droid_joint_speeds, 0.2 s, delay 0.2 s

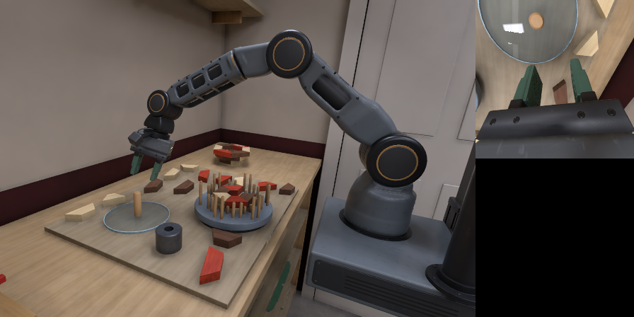R joints -9 44 76 18 49 65, 640 133 113, 18 26 -95, 89 36 26, 43. Torso joints 526. Base. Camera 149 664 373, 37 -88 -29, -91 -40 7

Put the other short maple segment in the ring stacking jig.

[0.02, 0.66, -1.00, 0.29, 0.26, 1.37, 0.55, 0.000, 0.000, 0.000, 0.00]
